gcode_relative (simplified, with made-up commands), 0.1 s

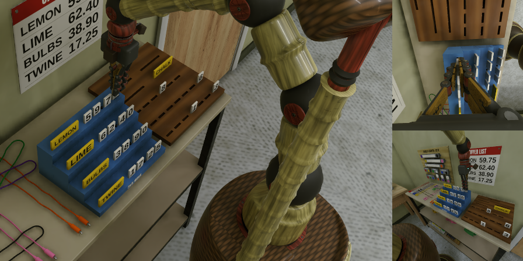R 596 66 174, 0 0 -100, -97 -22 0, 5. Camera -227 766 1302, 39 -52 -76, -66 -73 17

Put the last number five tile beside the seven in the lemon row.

G91 G1 X-0.1 Y-0.7 Z-3.9 A0.0 B0.0 C0.0 S0.0
